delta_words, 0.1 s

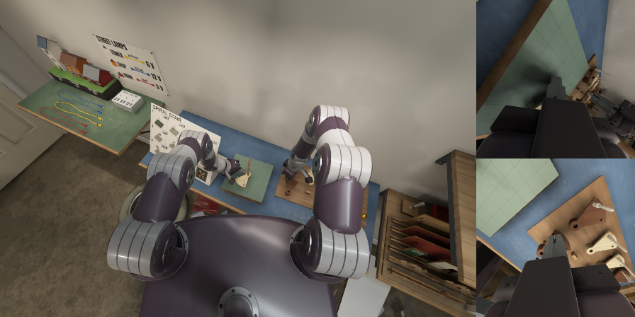R 248 906 416, 0 100 1, 72 0 69, 4. L 25 947 465, 66 73 16, 71 -68 20, 0. Base. Camera 1004, 0 87 50, 100 0 0

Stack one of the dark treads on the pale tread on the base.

R left 1 up 55 cw 2 close 4 L near 1 open 1
